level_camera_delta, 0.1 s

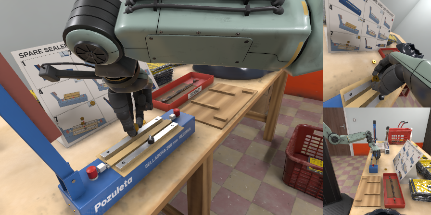R -91 255 392, 0 100 0, 9 0 100, 16, tips 19 38 148, 31 73 149, 8 73 149, -13 52 68. Base. Camera 352, -4 48 88, 100 9 0

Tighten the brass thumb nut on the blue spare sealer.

R500500500500477500500t500499500i500501499m500501500r500500500 B500500500
